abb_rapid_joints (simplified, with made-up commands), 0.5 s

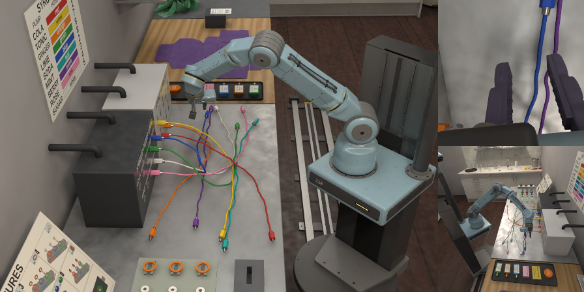R joints 46 46 -23 86 -20 46 56, 306 -573 87, -23 -35 -91, -83 55 0, 30. Torso joints 516. Base. Camera 1356 788 1128, -53 -62 -58, -74 67 -3
MoveAbsJ [45.9,45.6,-23.4,85.5,-20.5,46.3,56.3], v10, fine, tool0;
g_MoveTo 30.4;
Set_torso [516.5];
Set_base [0.0,0.0,0.0];

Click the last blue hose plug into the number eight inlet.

MoveAbsJ [46.5,50.6,-27.6,81.9,-17.8,51.7,64.4], v100, fine, tool0;
Set_base [-0.1,-0.1,0.0];
